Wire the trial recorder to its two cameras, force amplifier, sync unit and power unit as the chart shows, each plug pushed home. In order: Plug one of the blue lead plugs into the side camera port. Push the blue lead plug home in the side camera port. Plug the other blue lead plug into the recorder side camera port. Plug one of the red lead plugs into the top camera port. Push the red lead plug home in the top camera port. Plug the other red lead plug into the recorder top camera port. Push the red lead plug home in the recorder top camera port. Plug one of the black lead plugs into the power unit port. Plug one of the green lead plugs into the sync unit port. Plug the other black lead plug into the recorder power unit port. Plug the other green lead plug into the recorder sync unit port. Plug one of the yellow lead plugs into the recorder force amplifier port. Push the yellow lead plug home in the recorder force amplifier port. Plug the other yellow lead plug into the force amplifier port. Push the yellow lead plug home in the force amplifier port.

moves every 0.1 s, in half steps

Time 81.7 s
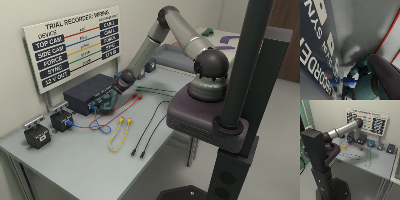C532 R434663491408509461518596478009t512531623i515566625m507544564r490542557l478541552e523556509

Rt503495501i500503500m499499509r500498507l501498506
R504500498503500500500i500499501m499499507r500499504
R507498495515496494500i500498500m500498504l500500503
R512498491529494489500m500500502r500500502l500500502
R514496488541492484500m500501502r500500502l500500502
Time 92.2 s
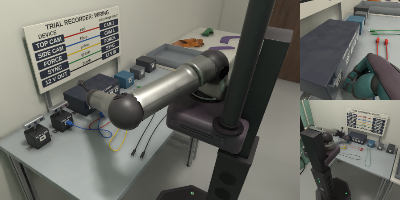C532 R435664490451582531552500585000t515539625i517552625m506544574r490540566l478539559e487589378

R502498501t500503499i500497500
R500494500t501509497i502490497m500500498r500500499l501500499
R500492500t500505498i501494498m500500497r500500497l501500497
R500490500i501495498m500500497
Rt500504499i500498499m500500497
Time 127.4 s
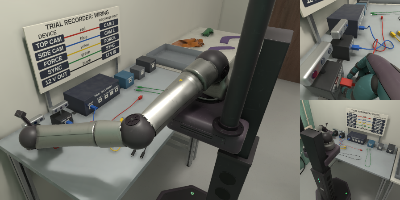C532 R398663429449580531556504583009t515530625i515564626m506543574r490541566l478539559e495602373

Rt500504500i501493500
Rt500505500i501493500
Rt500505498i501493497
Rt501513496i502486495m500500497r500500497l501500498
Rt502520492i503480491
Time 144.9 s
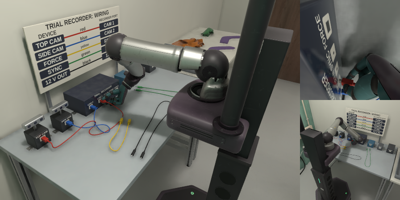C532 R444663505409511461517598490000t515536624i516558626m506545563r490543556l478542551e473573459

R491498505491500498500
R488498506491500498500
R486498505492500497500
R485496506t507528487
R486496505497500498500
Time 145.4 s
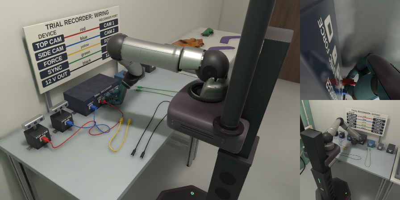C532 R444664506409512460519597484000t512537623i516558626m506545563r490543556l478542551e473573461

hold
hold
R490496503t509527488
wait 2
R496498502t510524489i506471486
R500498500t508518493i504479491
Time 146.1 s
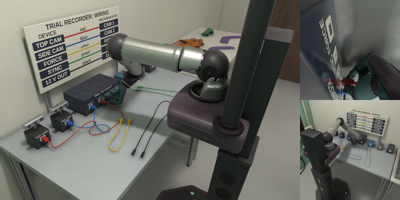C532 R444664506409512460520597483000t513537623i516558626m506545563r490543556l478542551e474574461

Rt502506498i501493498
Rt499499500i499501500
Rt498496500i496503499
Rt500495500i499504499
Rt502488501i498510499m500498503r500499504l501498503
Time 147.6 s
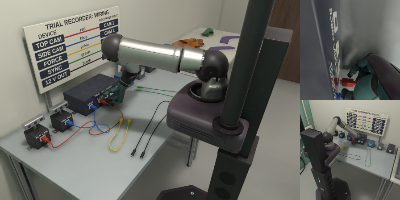C532 R444664505412528462529596504016t515525624i515569625m506544574r490541565l479539560e471571452

R504492495547496479500r500500501
R504494495548496477500
R503492492548494477500
R502492494548494477500
R502492494548494477500
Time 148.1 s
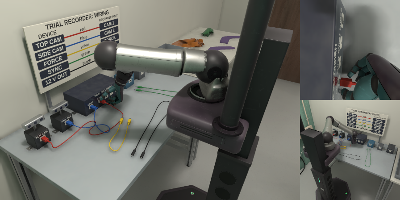C532 R444663505419552472542584535016t515525624i515569625m506544574r490541566l479539560e468571432

R501494496548496477500
R499494494547496479500
R499494494549496480500
R498492496549496480500
R498494496550496478500
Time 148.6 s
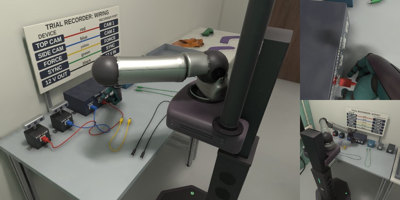C532 R445663504429570490552561560016t515525624i515569625m506544574r490541566l479539560e470575411

R498494496548496477500e530554404
R499496494548496477500
R499496494547496479500
R498496493547494479500
R498496493547494479500
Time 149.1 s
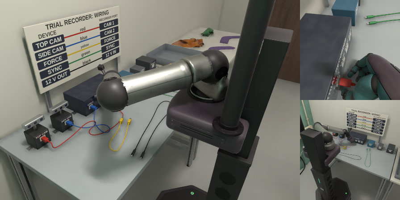C532 R445663504441580512556530577016t515525624i515569625m506544574r490541566l479539560e476585394

R498496493549494480500
R498498493546496480500
R498498496534496486500
hold
hold
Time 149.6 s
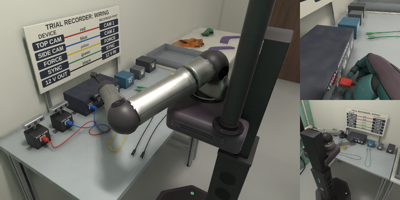C532 R444663504449581530556505583016t515525624i515569625m506544574r490541566l479539560e485598384

R502500501503500500500t500504500i500495500
hold
Rt500504500i500495500
Rt500504500i500494500
hold
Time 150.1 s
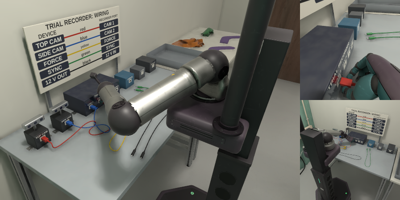C532 R444663504449580531556504583008t515530624i515563626m506544574r490541566l479539560e485599383

Rt500503500i500494500
Rt500504500i500499499
Rt501504499i501494498
R503498500t501511496i502487495m500500498r500500498l500500498
Rt502517494i504480493m500500497r500500497l501500497
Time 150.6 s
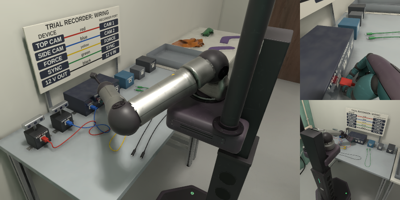C532 R444663504449580531556504583004t515532624i516560625m506544573r490541565l479539559e485599383

Rt502518493i504480492m500500497
Rt502518494m500500497r500500497l501501497
Rm500500497r500500497
Ri501480492m500500497l500500498
Rm500500497r500500497l500500498
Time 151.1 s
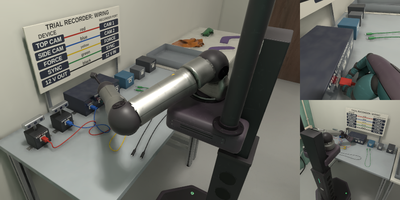C532 R444663504449580531556504583003t515533624i517559625m507544568r490540561l479540555e485599383

hold
Rm500500497r500501497l500501498
Rt502521492i504477490m500500497l500501498
R498500503t504528488i506471486r500501498
R493500505t504529487i506470485m500501498r500501498l500501498
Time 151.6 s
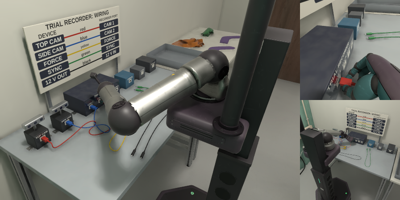C532 R444663504449580531556504583003t515533623i517559625m507544564r490541557l478541552e485599383

R489498507t504529487i505469484m500501498
R487498507r499501499l500501499e491496511
R484498508r499501499e489488511
R481498508e486484515
R478498508e490488510
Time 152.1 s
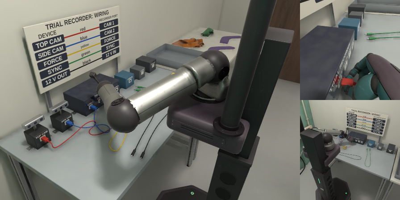C532 R443663505450581531557504582002t511535623i516560625m507545563r490543556l478542551e484598385

R477498507502498501500e491494511
R482500506
hold
R483500505
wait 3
R490500503t507522492i505474489r500501500
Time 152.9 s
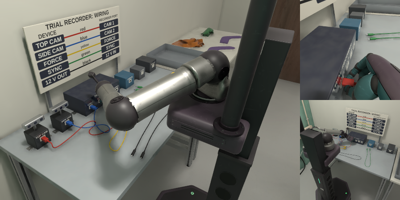C532 R442663505450581531557504582002t510535623i516560625m507545563r490543556l478542551e483597386

R496500502t506517494i504478491
R499498502t506514496i503481493
R502498501t506511497i503483494
R502498501t505510497i502485495
R503500500t504507498i502489497
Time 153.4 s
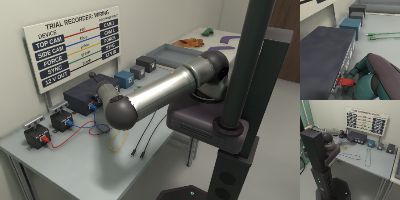C532 R443663505449581531556504583004t511534623i515560626m507545563r490543556l478542551e483596385

Rt501503499i501496499
R503496500t499499500i500501500
R507484498t499499500i499502500
R515466494i500501500
R532448485
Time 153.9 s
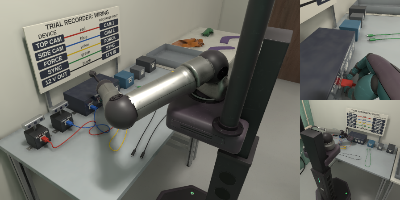C532 R444660504449580531556504583006t511532623i515563626m507545563r490543556l478542551e483594384

R547436476
R557438469t502500500m500499504r500498503l500499503
R560446466t503500501r500499503
R545464475m500499508r500498507l501498506e522468466
Rt503499501m500500505r500500504l500499503e514486478
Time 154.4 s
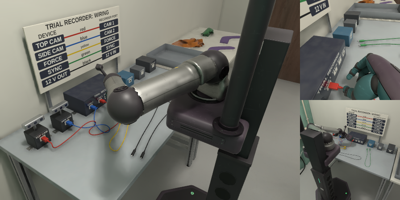C532 R453650499449580531556504583006t513532624i516562626m507544568r490541561l478540555e486584377

R514492495i500500499r500499503l500500503
R506496499m500500502r500500502l500500502
Rm499500502r500500502
Rr500500502
R502502501t500495500i499505500m500500502r500500502l501500501
R492514507m500500502
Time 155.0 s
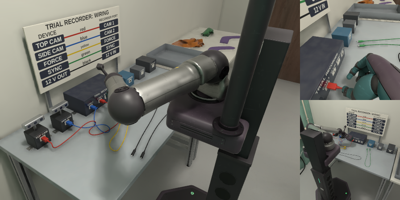C532 R454650498449580531556504583009t515529624i516564625m506544573r490541565l478540558e487583376

R483528512r500499501
R472538519501498498500m500500501r500499501l500499501
R467542523
R465542526
R466542524503498500500
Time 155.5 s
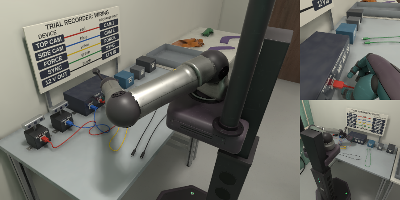C532 R448657502450581531555503583013t515527624i515567625m506544574r490540566l478539560e485589380

R470540522
R476536517
R486524512
hold
R499504502
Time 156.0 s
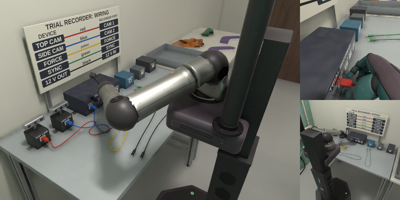C532 R443663505449580531555502584013t515527624i515567625m506544574r490540566l478539560e483595384

Rt500505500i500496500
hold
Rt500505500
Rt500504500i500496500
Rt500504500i500496500
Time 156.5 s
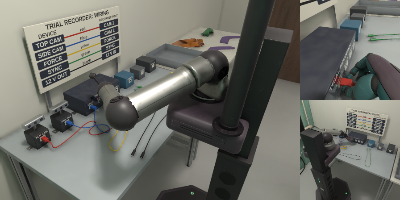C532 R443663505449580531555502584006t515532625i515562625m506544574r490540566l478539560e483596384

Rt500499500i500496500
Rt500504499i500496499
Rt501515495i502486495m500500498r500501498l501501498
Rt503526490i504478490m500500497r500500497
Rt504528488i505475488m500500497l501501497
Rt504528489m500500497r500500497
R503498500m500500497r500500497l501500498
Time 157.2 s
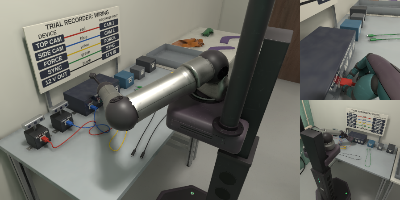C532 R443663505449580531555502584003t515534624i516559625m506544571r490540563l479540557e483596384

R501498498m500500497l500500498
R498498499m500500497r500500497l500500498
R496498499
R492498501i505475489m500500497r500501497l500501498
R488498503
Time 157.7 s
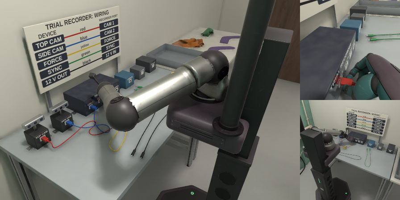C532 R443663504450580531555502584002t515535624i516560625m507544567r490540559l479540554e484596384

hold
Ri505474488m500500497r500501498l500501498
hold
hold
R490500500t506528487i506471486m500501499r500501499
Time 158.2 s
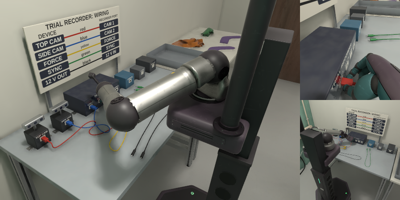C532 R443663505450581532555502583002t514535624i516561625m507544563r490542557l478542551e483596385

R491500498t506529487i506470486
R490500497r499501499
R487500497
hold
hold
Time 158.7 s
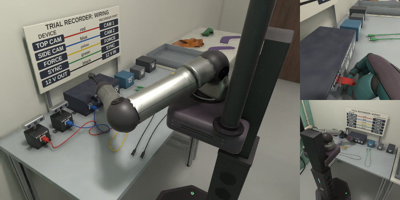C532 R443663504450581532556502583002t514536624i515561625m507545563r490543556l478542551e484597384

hold
R493498499t505525489i505473487r500501500
R497498500t505519493i504478491
R499498502t504515494i503481493
R502498501t503513496i502484495
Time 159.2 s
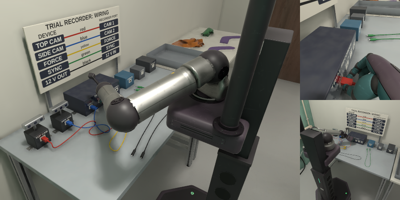C532 R443663504450581532555502583003t515535624i515561625m507545563r490543556l478542551e484597384

Rt502511497i502486496
R503498500t502508498i502490497
Rt501503499i501497499
R501496498t500500499i500501500
R505482497
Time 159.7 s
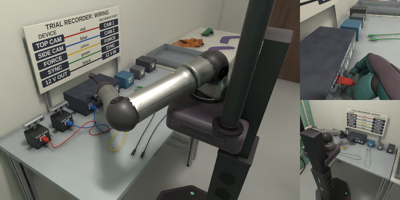C532 R443663504449580531555502584005t515533624i515563626m507545563r490543556l478542551e484596384

R513466493
R531448483e510462475
R545438475e517450462
R557438469t500498501i500499500m500499504r500498503l501498502e522448459
R560446466r500499503l501498503e526450457
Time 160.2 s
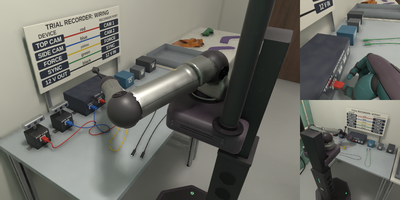C532 R449653500449580531555502584005t515533624i515563626m507544564r490542557l478541552e486588379

R545464475m500499508r500498507l501498506e522466466
R530480485m499500505r500500504e514484483
Rl500499503
Rm500500502r500500502l500500502
Rm500500502r500500502l500500502
Rm500500502
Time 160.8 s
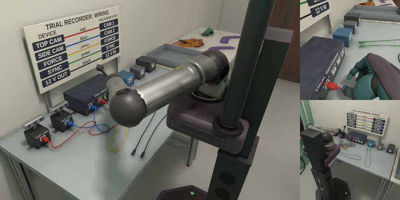C532 R454649497449580531555502584006t515532624i515562626m506544572r490541564l478539558e488584375

Rm500500502r500500502
Rt499495501i499506501
Rt499482502i498521502m500500502r500499501
Rt500468502i499532501r500499501
Rt501464499i500533498
Rt501472496i502525496
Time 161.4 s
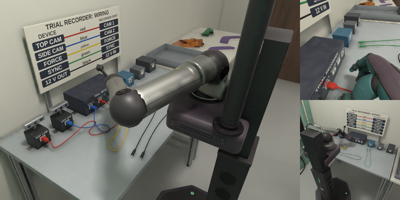C532 R454649497449580531555502584050t515503627i514593627m506544574r490540566l478539559e488584375

Ri501513496
hold
Ri500502499
Ri500501500
Rt500499500
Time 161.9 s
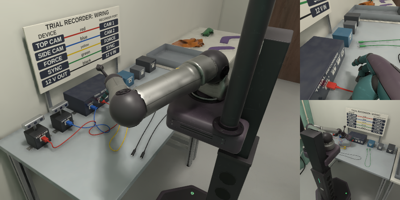C532 R454649497449580531555502584071t515488623i515606623m506544574r490540566l478539559e488584375

B498497500
B494488500
B489474500
B483461500
B478451500
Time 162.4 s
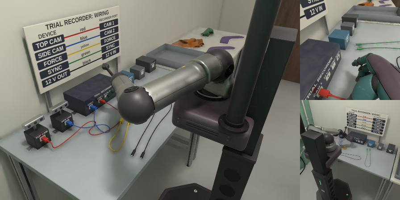C532 R462649503449580531555502584072t515488623i515606624m506544574r490540566l478539559e496584381

B475445500
B474442500
R500500500 B475443500
B477448500
B481457500
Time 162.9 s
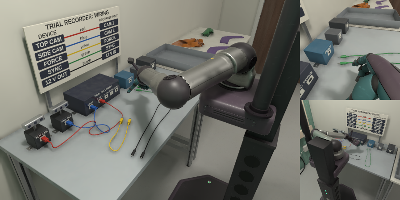C532 R488649521449580531555502584072t515488623i515606624m506544574r490540566l478539559e522584398

B486469500
B492482500
hold
hold
hold
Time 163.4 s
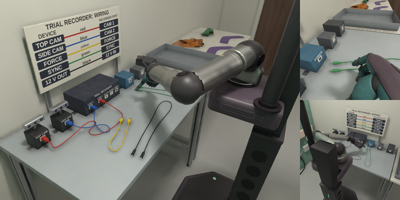C532 R496649526449580531555502584072t515488623i515606624m506544574r490540566l478539559e530584404

hold
hold
R504494495492510504500t500504501i500496501
R501490488483522509500t500512502i500488502
R500486480472536513500t500511501i500488501
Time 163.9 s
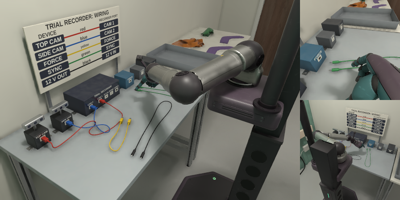C532 R495649525449581531558505581065t515492624i515601625m506544574r490540566l478539559e530583404

R501486473466548517500t500512499i500486495
R503488464461558518500t500510494i500488490
R500490457460562519500t500511488i501487483
R501494453460566519500t500512484i501489487
R500496452461568520500t500510487i501490492
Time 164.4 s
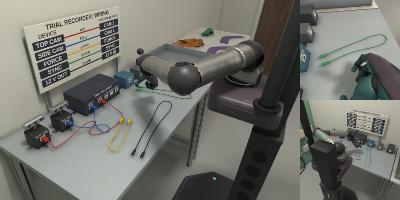C532 R495647518450582529580531551034t516511614i516578610m506544574r490540566l478539559e528576406

R499498449462568519500t501513492i501490498
R498498448464570520500t501510497i501490500e489466517
R499498446465570518500t502511499i501495500
R500500444465572518500t501505500i500499500
R499502443466572517500t499498500i500498499m500500499r500500499
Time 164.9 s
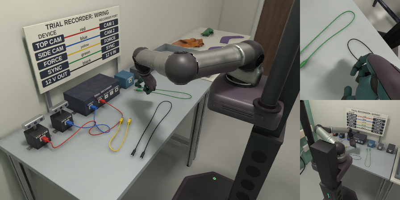C532 R495647508454583533588548501013t517527606i517567608m506544574r490540566l478539559e526569410

R497502442468572515500t499496500i500498500m500499500r500500501
R497502442470572515500t500501500r500500501
R497502442470574515500m500500501
R497504442472574513500t501504500
R497502442470574512500t500501499i500497499m500501500r500500499e499472512
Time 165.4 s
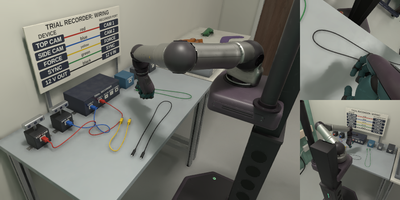C532 R494648497462585537570552450012t517527607i517566608m506543574r490540567l478539559e525562413

R497504442471574511500t500504498i501494498m500500497r500500497l501500498
R497504442471574511500t500500499i500499500m499500500r500500499l501500500
R497504442473576509500t500501501i500502501m500500501l500500501
R497504442473576509500r500500501
R497504442474576507500t500500501l500500501
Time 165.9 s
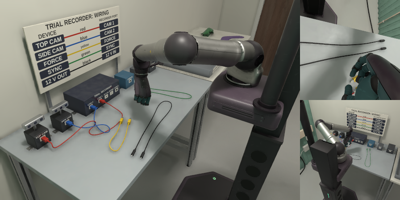C532 R494649485475590536531543415010t517529606i518565608m506544574r490540566l479539559e525556415

R497506442472576506500e507476501
R497506442473576505500
R497508442472576503500
R497508442472576503500
R496508444472574503500
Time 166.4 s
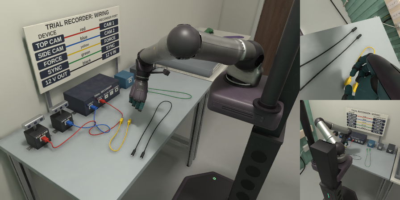C532 R493651474490595529483527405010t517529606i518565608m506544574r490540566l479539560e527551415

R496508444473574502500e515476491
R497508442472574501500e516478490
R499510443472576501500e517480488
R499510443470576499500e517476491
R499512443469574501500e517476491
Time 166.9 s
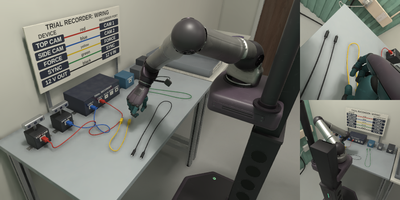C532 R492653463499599515442511420010t517529606i518565608m506544574r490540566l479539560e530547413

R499514443467574500500e516476492
R500514444468574498500e519480489
R500514444468574498500
R502516443467572497500
R502518443466572498500
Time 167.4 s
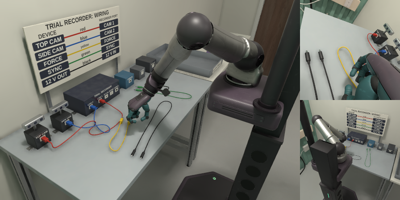C532 R492656450502599490408498462010t517529606i518565608m506544574r490540566l479539560e533542412

R503520444464572497500e514492488
R502524446464570497500e512498484
R504524450464568497500e511504483
R504526452466562498500
R505526458470556499500
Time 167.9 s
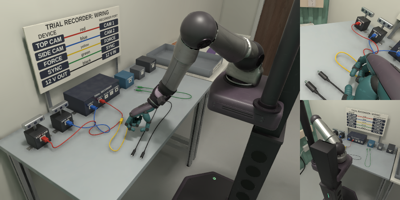C532 R491661438494594467400496508010t517529606i518565608m506544574r490540566l479539560e535541409

R503526464473546499500
R503532470480534500500
R501536473487522500500e499532482
R502530481493512499500e499530482
hold
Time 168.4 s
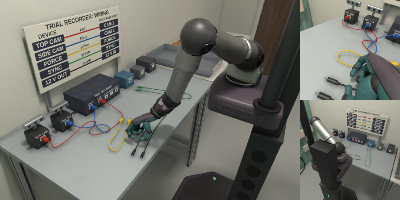C532 R491667432486589457405500531010t517529606i518565608m506544574r490540566l479539560e535546407

hold
R503502500
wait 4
R500498500
hold
hold
hold
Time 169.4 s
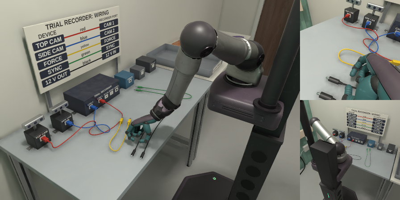C532 R491668431485589457405500532010t517529606i518565608m506544574r490540566l479539560e535547406

R497500488498500496500t500501500i500499500
R491504475497500490500
R487508465495500483500
R487514462495500481500
R487520465493500479500
